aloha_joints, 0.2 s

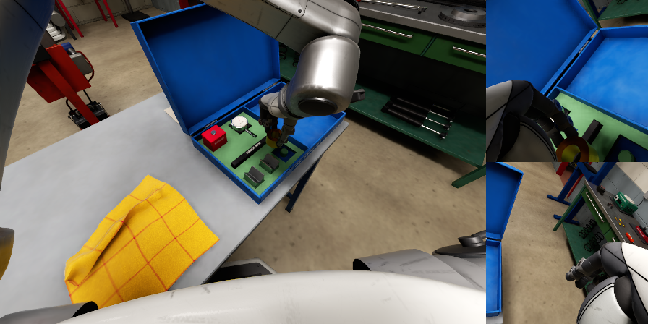R joints 12 114 22 86 -70 86 -172, 467 -488 1217, 0 0 -100, 100 0 0, 104, tips 9 -10 133, 25 112 135, 7 113 135, -11 113 131. L joints 121 17 -90 101 -96 85 -60, 451 -142 929, 0 1 -100, -98 -21 0, 38, tips 14 -20 134, 26 -74 135, 6 -75 135, -11 -46 60. Torso joints 582. Base. Head -8 54. Camera 127 -14 1271, 58 -8 -81, -14 -99 0
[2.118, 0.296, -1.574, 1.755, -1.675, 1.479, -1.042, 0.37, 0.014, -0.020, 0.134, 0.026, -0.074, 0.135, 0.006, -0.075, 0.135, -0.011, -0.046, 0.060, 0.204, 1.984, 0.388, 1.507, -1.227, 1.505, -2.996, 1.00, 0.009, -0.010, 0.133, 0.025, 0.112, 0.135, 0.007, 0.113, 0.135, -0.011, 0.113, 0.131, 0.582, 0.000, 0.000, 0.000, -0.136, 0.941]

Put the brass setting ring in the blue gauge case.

[2.102, 0.225, -1.577, 1.672, -1.708, 1.432, -1.092, 0.23, 0.014, -0.049, 0.127, 0.024, -0.061, 0.132, 0.006, -0.060, 0.129, -0.011, -0.046, 0.060, 0.204, 1.984, 0.388, 1.508, -1.227, 1.505, -2.994, 1.00, 0.009, -0.010, 0.133, 0.025, 0.112, 0.135, 0.007, 0.113, 0.135, -0.011, 0.113, 0.131, 0.582, 0.000, 0.000, 0.000, -0.138, 0.939]
